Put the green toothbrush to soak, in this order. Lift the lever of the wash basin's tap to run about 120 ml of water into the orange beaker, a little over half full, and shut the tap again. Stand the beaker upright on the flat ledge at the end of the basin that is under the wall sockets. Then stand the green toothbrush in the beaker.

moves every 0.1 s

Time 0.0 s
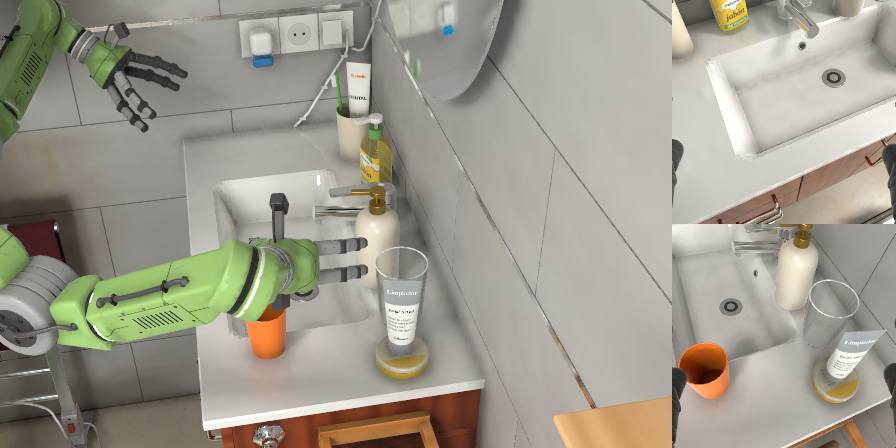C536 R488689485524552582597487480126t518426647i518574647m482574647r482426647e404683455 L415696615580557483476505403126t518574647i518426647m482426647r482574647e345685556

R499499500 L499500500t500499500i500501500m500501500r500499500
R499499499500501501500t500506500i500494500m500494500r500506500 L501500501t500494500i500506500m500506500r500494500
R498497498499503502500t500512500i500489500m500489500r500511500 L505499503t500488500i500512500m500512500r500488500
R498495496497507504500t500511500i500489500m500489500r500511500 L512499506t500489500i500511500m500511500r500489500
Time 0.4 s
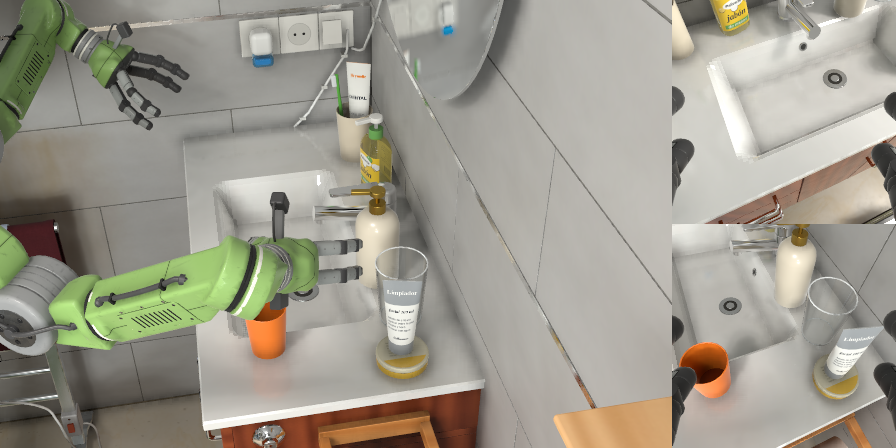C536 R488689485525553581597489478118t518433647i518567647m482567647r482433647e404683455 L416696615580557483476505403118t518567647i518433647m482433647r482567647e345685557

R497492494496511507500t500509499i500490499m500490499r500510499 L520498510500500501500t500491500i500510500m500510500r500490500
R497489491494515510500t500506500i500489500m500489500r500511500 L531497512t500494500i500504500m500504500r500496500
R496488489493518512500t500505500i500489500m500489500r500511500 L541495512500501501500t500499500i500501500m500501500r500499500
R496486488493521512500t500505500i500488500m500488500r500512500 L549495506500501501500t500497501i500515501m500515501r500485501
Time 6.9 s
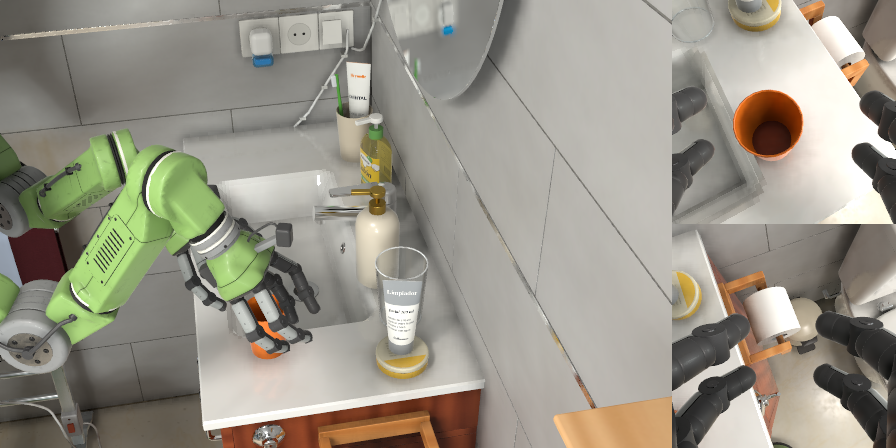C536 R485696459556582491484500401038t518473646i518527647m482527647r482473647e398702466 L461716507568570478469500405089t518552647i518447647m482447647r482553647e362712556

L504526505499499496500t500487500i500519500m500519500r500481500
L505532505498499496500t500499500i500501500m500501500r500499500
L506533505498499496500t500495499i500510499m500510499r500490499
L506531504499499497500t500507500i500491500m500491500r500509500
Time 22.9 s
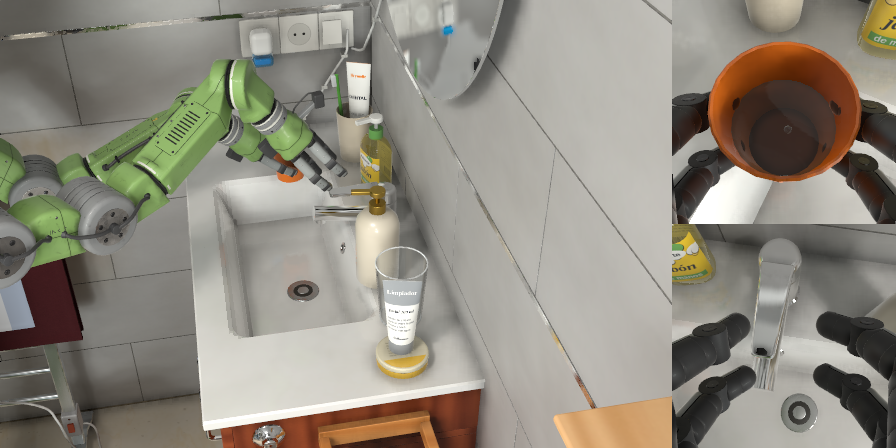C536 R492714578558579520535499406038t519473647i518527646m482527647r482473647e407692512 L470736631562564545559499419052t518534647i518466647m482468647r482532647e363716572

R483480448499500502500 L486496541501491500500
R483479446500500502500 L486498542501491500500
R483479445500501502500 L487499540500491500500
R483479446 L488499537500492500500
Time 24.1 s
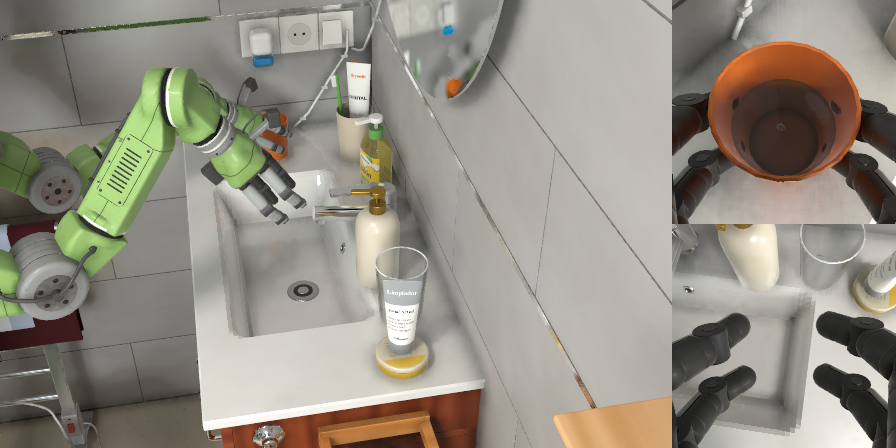C536 R477694527555581520534500406038t519473647i518527646m482527647r482473647e396697486 L461742658552564556574500432052t518534647i518466647m482468647r482532647e367716579

R499500498500500501500 Lt500513500i500487500m500486500r500514500
Lt500513500i500486500m500484500r500516500
L499500499r500512500
Lt500503500i500496500m500495500r500505500
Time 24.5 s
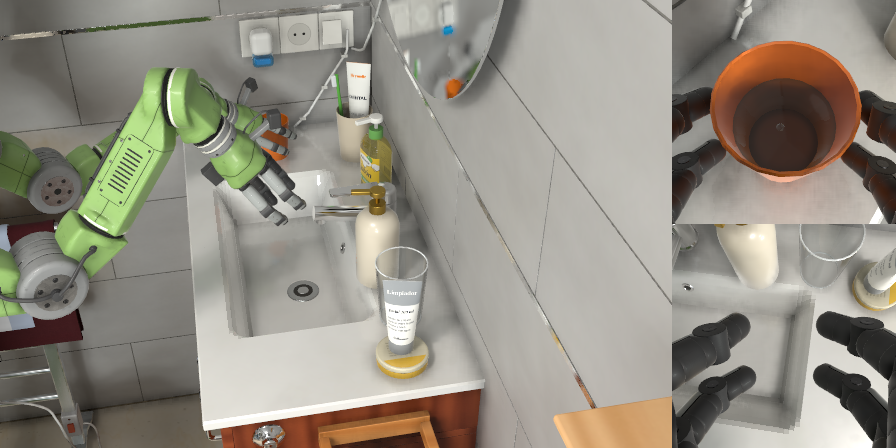C536 R477694527554582520534500406038t519473647i518527646m482527647r482473647e396696486 L461742658552564556574500432079t518548647i518453647m482453647r482547647e367716579

Lr500501500
L499498499
L498493499t500499500
L498487498
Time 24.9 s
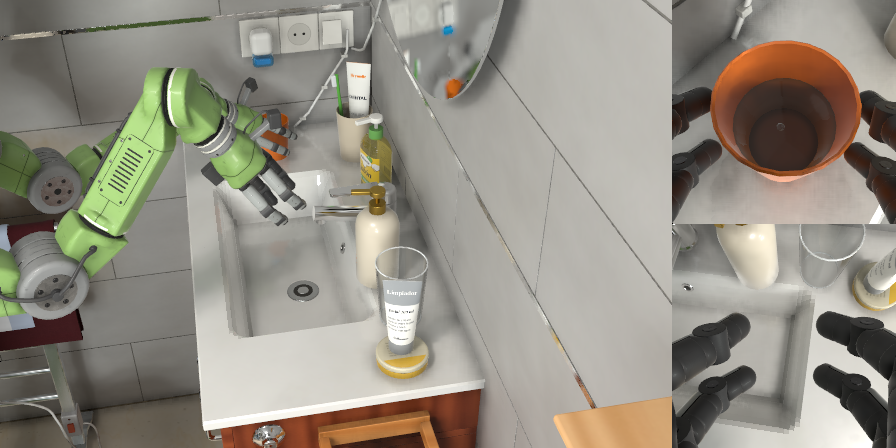C536 R477694527554582519534500406038t519473647i518527646m482527647r482473647e396696486 L461741658552564556574500432081t518548647i518452647m482451647r482548647e367716579

R499499499 L498478498
L498469497500501500500t500498500i500502500m500502500r500498500
L501460496500502501500t500492500i500508500m500508500r500492500
L507456494499503501500t500489500i500511500m500511500r500488500
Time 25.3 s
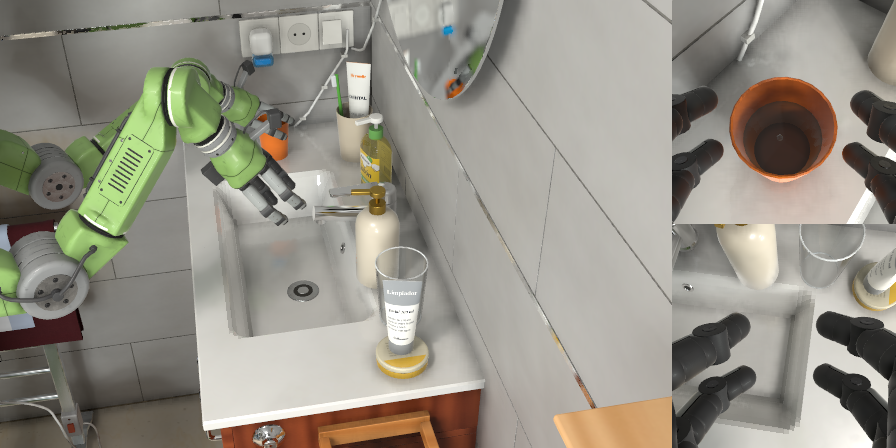C536 R477694527554582519534500406038t519473647i518527646m482527647r482473647e396696486 L460732658552564556573500432078t518547647i518453647m482452647r482547647e368714580

L521459492498506502500t500490500i500511500m500511500r500488500
L533465492497509504500t500489500i500512500m500512500r500488500
L540470491496512505500t500488500i500512500m500512500r500488500
L540472491496512505500t500488500i500513500m500513500r500488500
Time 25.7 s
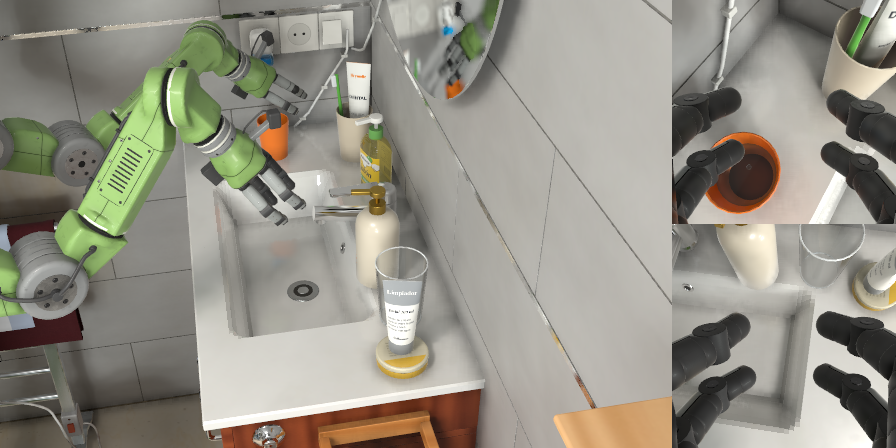C536 R477694527554582519534500406038t519473647i518527646m482527647r482473647e396696486 L473715655555569547564500424046t518530647i518469647m482468647r482531647e380705587

L535476492497511504500t500498499i500503499m500503499r500497499
L528479493497509503500t500495499i500509498m500509498r500491498
L520485494498506502500t500496500i500504500m500505500r500496500
L513489496499504501500t500497499i500504499m500504499r500496499
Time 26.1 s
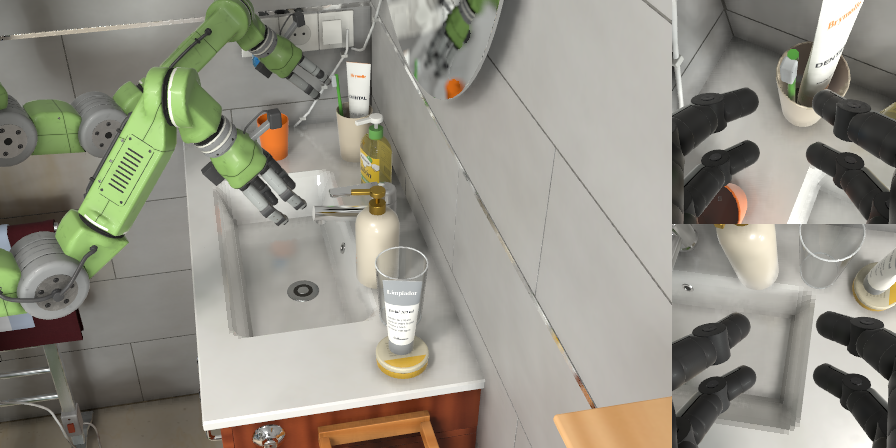C536 R477694527554582519534500406038t519473647i518527646m482527647r482473647e396696486 L486707652557574537554500416029t518523646i518478646m482478646r482522646e391695592

L506495497499502501500t500500501i500500501m500500501r500500501
L501497498t500499500i500502500m500502500r500498500
L499498499t500495499i500507498m500507498r500493498
Lt500499500i500501500m500501500r500499500
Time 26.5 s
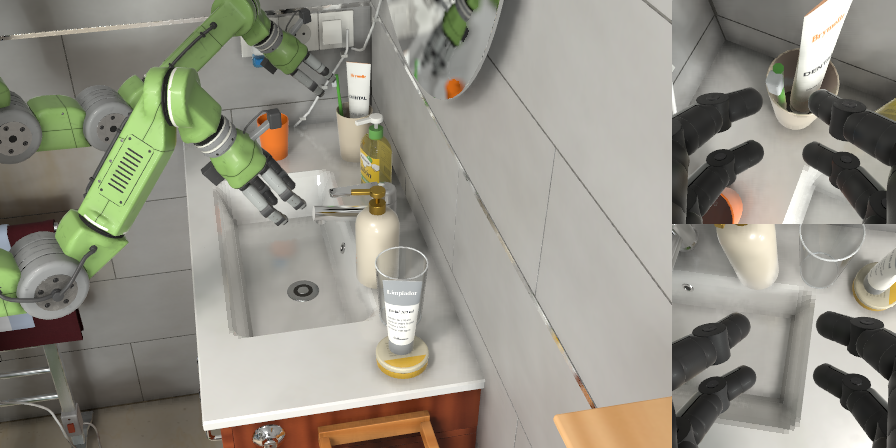C536 R477694527554582519534500406038t519473647i518527646m482527647r482473647e396696486 L487706652557575535553500415026t518521646i518479646m482479646r482520646e393693593

Li500498501m500498501r500502501
hold
L499502500t500499500i500501500m500501500r500499500
L500508500t500495499i500508498m500508498r500493498
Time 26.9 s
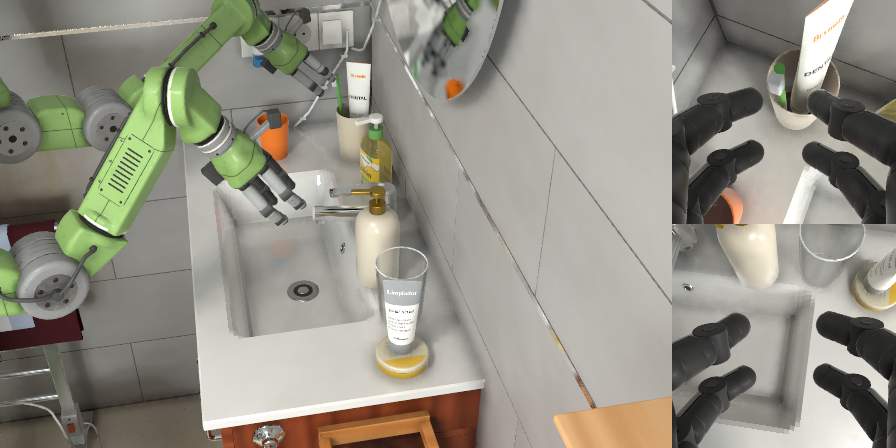C536 R477694527554582519534500406038t519473647i518527646m482527647r482473647e396696486 L487707652557574535553500415025t518521646i518480647m482480647r482520646e393693593

L502516502t500499500i500502500m500502500r500498500
L503523503i500498501m500498501r500502501
L505523504t500502501
L507518505i500498500m500498500
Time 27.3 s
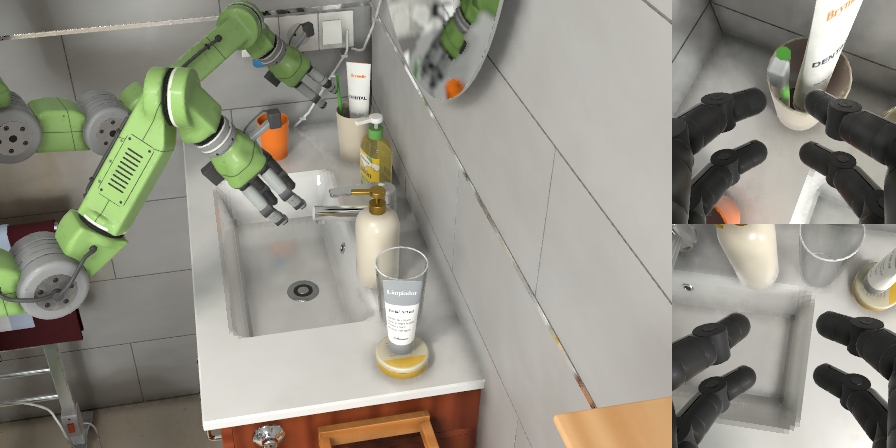C536 R477694527554582520534500406038t519473647i518527646m482527647r482473647e396696486 L489715654557575535553500415022t518519646i518481647m482481647r482519647e392696593

L509510505
L509505505
L507502503
L503500501
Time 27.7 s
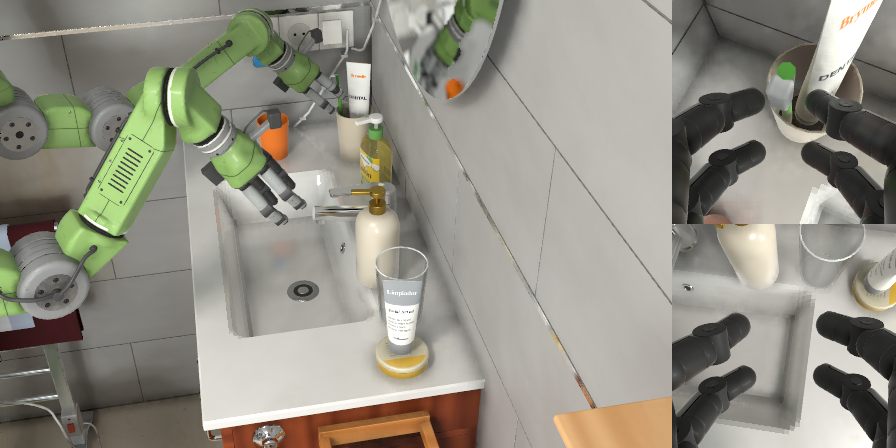C536 R477694527554582519534500406038t519473647i518527646m482527647r482473647e396696486 L493719656557575535553500415023t518520647i518481646m482481646r482520647e395695595

hold
hold
hold
hold
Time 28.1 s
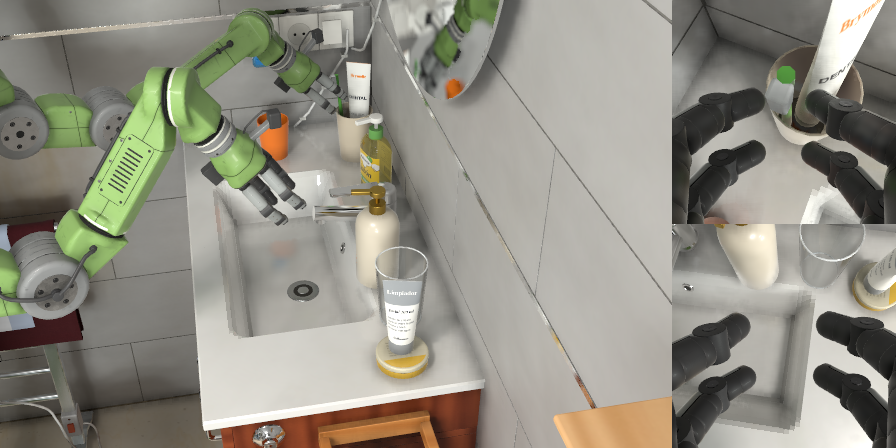C536 R477694527554582519534500406038t519473647i518527646m482527647r482473647e396696486 L493719656557574535553500415023t518520647i518481646m482481646r482520647e395695595

Lt500495500i500504500m500504500r500495500
hold
Lt500495500i500504500m500504500r500494500
Lt500495500i500505500m500505500r500494500
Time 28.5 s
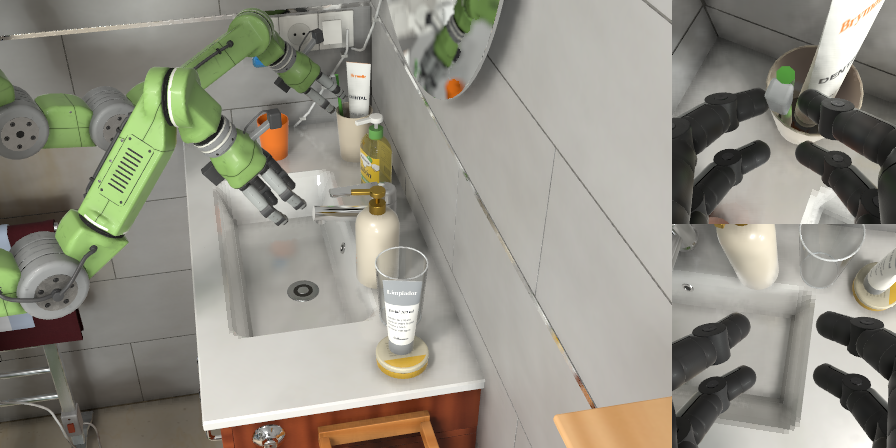C536 R477694527554582519534500406038t519473647i518527646m482527647r482473647e396696486 L493719656557574535553500415015t518515647i518484646m482484646r482515647e395695595

Lt500495500r500495500
Li500505500m500505500r500496500
Lt500497499i500503499m500503499r500496498
Lt500495497i500507497m500506497r500492496
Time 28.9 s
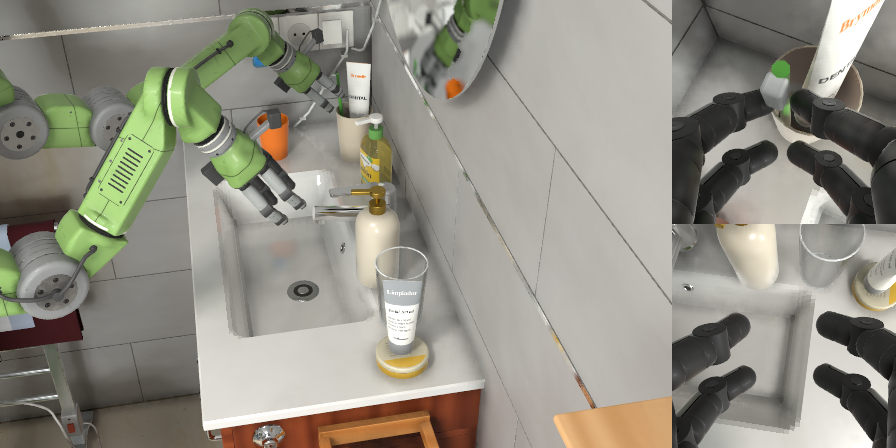C536 R477694527554582519534500406038t519473647i518527646m482527647r482473647e396696486 L493719656557574535553500415007t518511647i518488647m482489646r482510647e395695595

Lt500497498i500504498m500503498r500496498
Lt500496499i500505499m500502500r500497500
hold
Lm500502500
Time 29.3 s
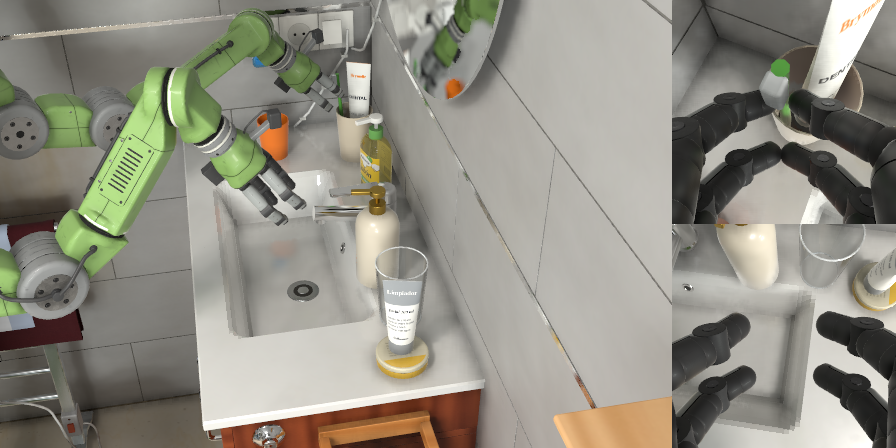C536 R477694527554582519534500406038t519473647i518527646m482527647r482473647e396696486 L493719656557574535553500415006t518510646i518488647m482491645r482506645e395695595

Li500505498
L499495499
L499489499
L498478499
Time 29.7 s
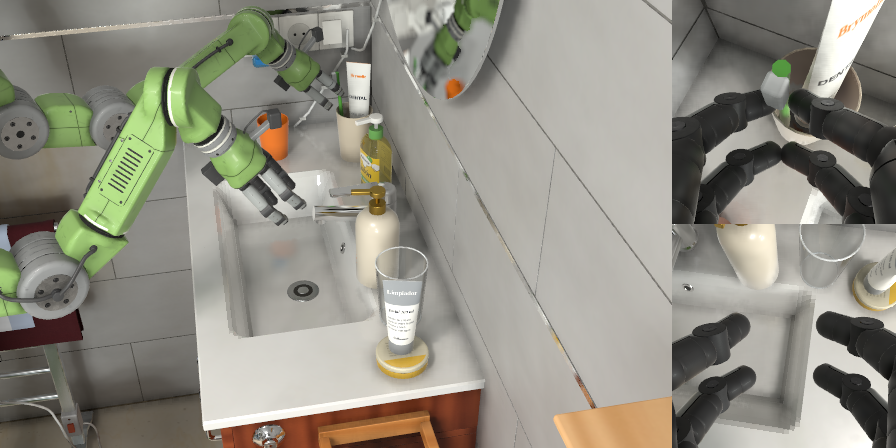C536 R477694527554582519534500406038t519473647i518527646m482527647r482473647e396696486 L493717656557574535553500415005t518510647i518489647m482492646r482506646e395694595

L497466499
L496457499t500497499i500504499m500501500r500500499
L496453498t500498499
L495452498
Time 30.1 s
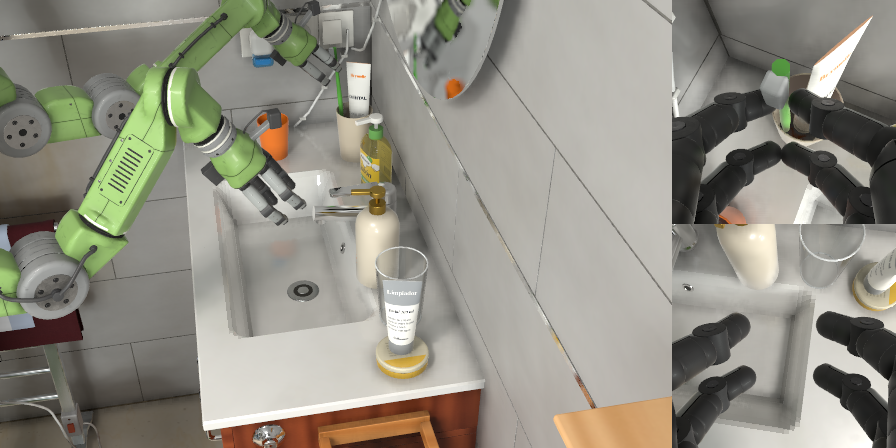C536 R477694527554582519534500406038t519473647i518527646m482527647r482473647e396696486 L492702656557574535553500415006t518510647i518488647m482492646r482506645e397688596

L495451498i500504498m500500499
L484461497502499498500t500497499i500505498m500501499r500498500
L465479495504497495500t500496498m500502498r500497499
Re501499500 L449498493505496493500t500494497i500507497m500504498r500495498e463537485
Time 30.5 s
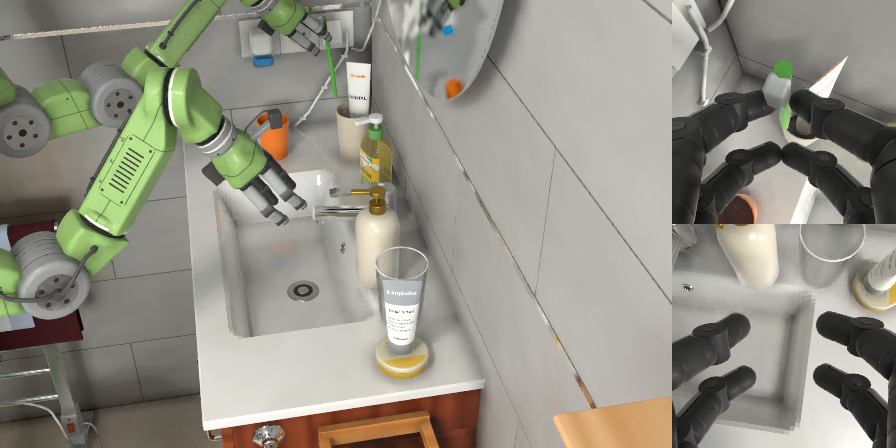C536 R478694527554582519534500406038t519473647i518527646m482527647r482473647e396696486 L485687655559571538554500416006t518510647i518489647m482492645r482506645e394685596

L443506492505495491500m500505498
L442510492505495491500i500508497
L442510492506495492500
L447512493506495493500
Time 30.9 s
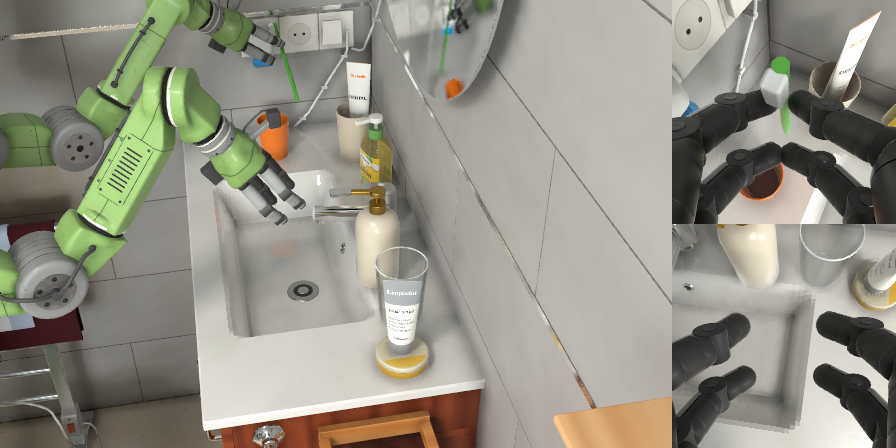C536 R477694527554582520534500406038t519473647i518527646m482527647r482473647e396696486 L465689652564561547559500419005t518509646i518489646m482492645r482505645e375702586

L454514494505496493500
L468517496503497495500
L484518498
L495515499
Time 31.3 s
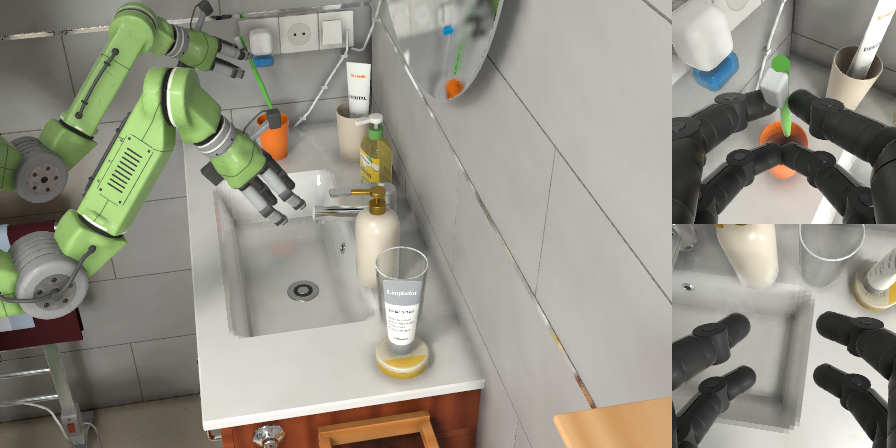C536 R477694527554582520534500406038t519473647i518527646m482527647r482473647e396696486 L449694650566553554563500422005t518509646i518489646m482492645r482505645e361710577

hold
hold
hold
hold
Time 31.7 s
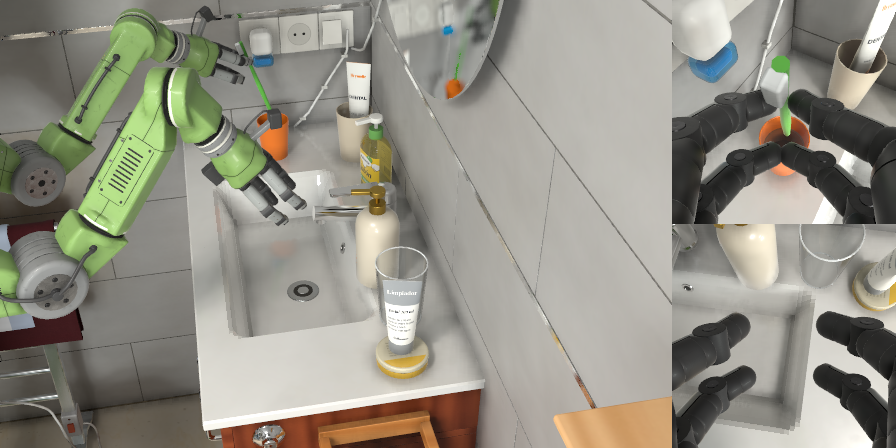C536 R477694527554582519534500406038t519473647i518527646m482527647r482473647e396696486 L449697650566553554563500423005t518509646i518489646m482492645r482505645e361711576

hold
L499505499
L500511500
L500520500501500499500
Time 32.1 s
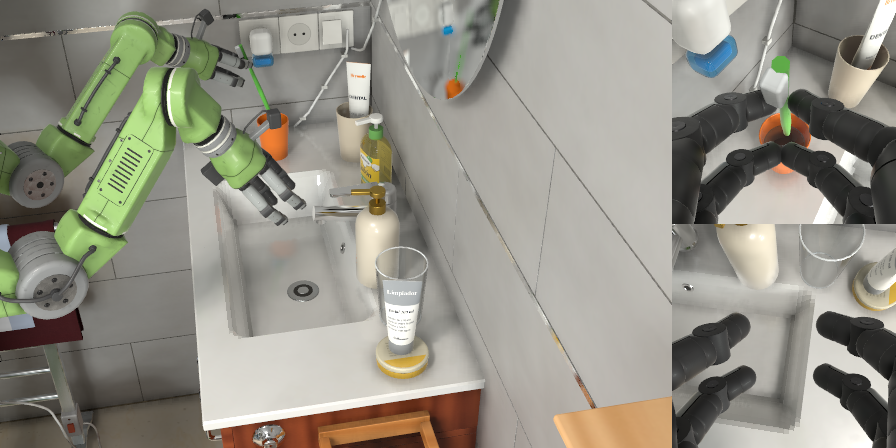C536 R477694527554582520534500406038t519473647i518527646m482527647r482473647e396696486 L449700650566553554563500423005t518509646i518489646m482492645r482505645e360711576

L500527501
L500533501501500498500
L500534501501500498500
L499529500
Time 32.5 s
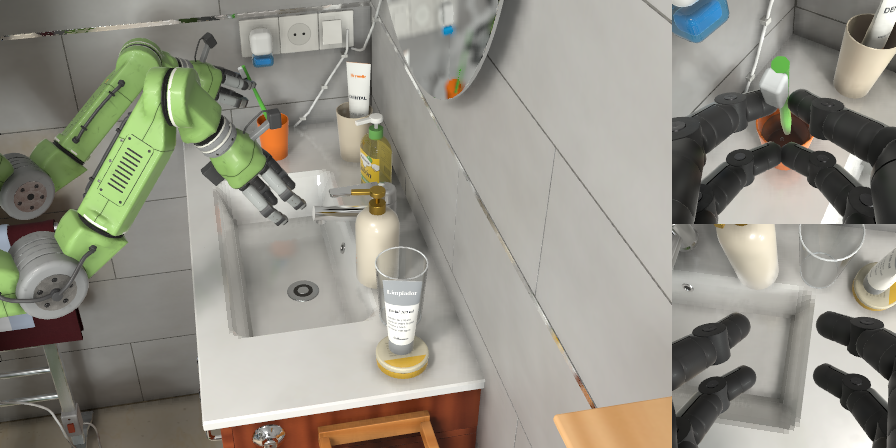C536 R477694527554582520534500406038t519473647i518527646m482527647r482473647e396696486 L449712650567551554563500423005t518509646i518489646m482492645r482505645e355716572

L500522500501500499500
L500516500
L500512500
L500509500
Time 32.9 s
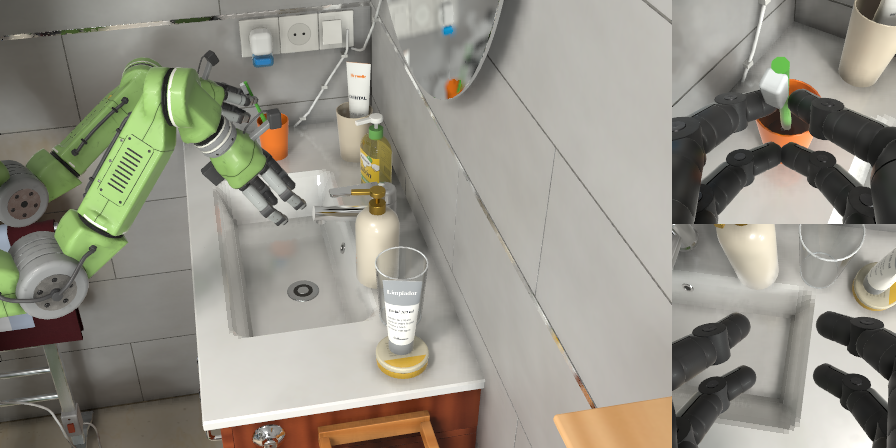C536 R477694527554582520534500406038t519473647i518527646m482527647r482473647e396696486 L450720651567550555563500423005t518509646i518489646m482492645r482505645e353717570

L501507500t500496499i500507497m500503499r500497499
L500504500t500499500i500502499m500501500r500499500
Lt500501500i500499500m500499500r500501500
L499500499i500498500m500499500r500501500
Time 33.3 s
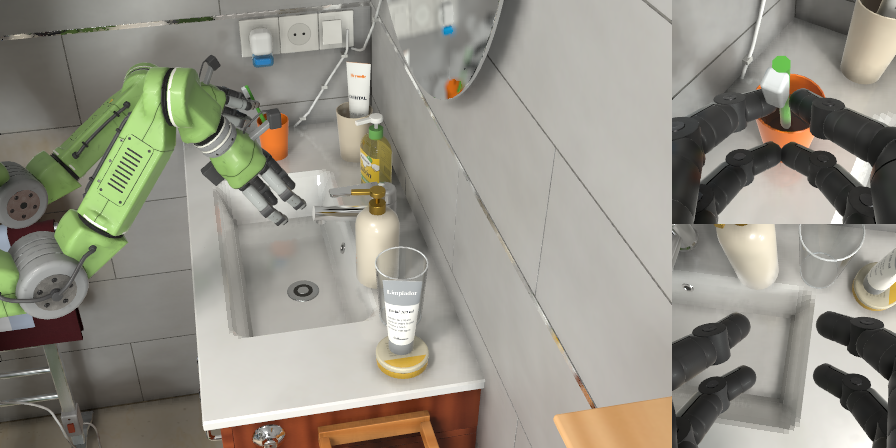C536 R477694527554582520534500406038t519473647i518527646m482527647r482473647e396696486 L450722651567550555563500423006t518510647i518488646m482492645r482506645e353718570

Lt500502500i500498500m500498500r500502500
Lt500503500i500498500m500497500r500503500
Lt500506500i500495500m500494500r500508500
Lt500509500i500491500m500489501r500513501
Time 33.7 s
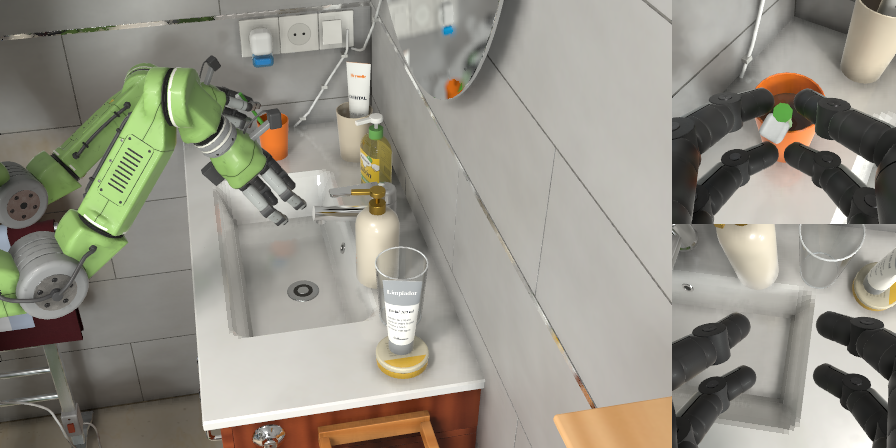C536 R477694527554582519534500406038t519473647i518527646m482527647r482473647e396696486 L450723651567550555563500423013t518514647i518485646m482488645r482509645e353718570

Li500493500
Lt500505500r500508501
Lm500497501
hold
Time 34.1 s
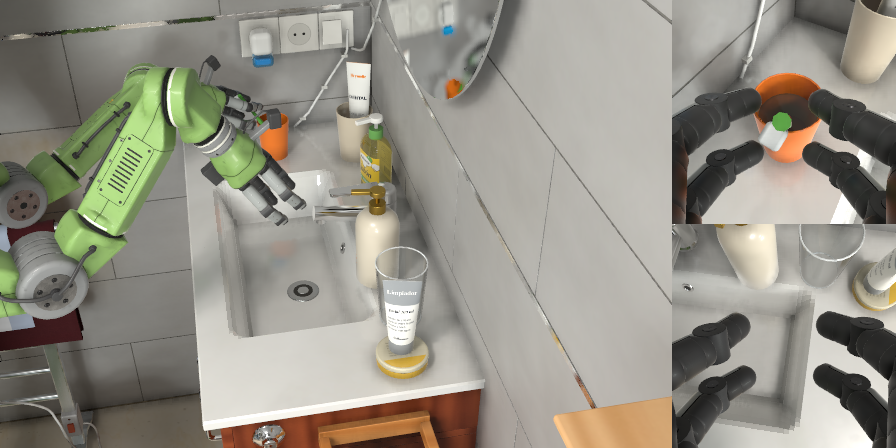C536 R477694527554582520534500406038t519473647i518527646m482527647r482473647e396696486 L450722651567550555563500423027t518522647i518479647m482479646r482521646e353718570

L499499499t500503500i500497500m500496500r500504500
L496496497500500501500t500508500i500492500m500491500r500509500
L491491493499500502500t500513500i500486500m500486500r500514500
L486485489497500504500t500513500i500486500m500487500r500513500
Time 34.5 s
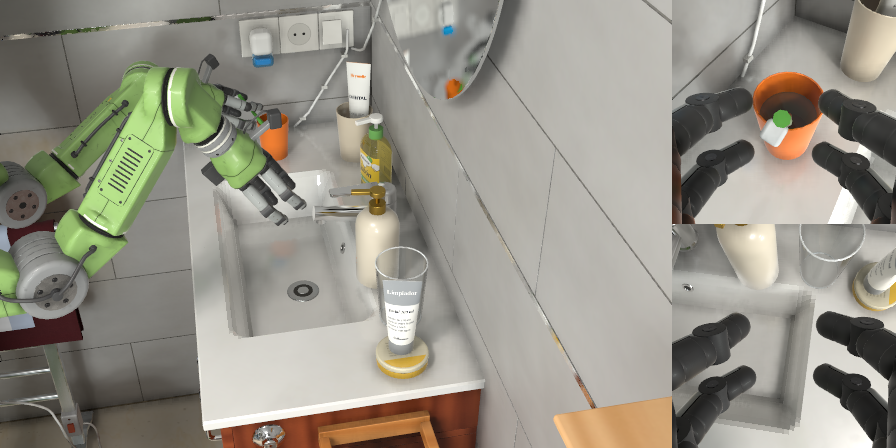C536 R477694527554582519534500406038t519473647i518527646m482527647r482473647e396696486 L449721650566551554563500423043t518530647i518471647m482471647r482529646e352717569

L482480487495500506500t500508500i500491500
L483472487494500508500
L486465489492500510500m500498500e516484514
Re500500500 L489457491491500512500e529476522
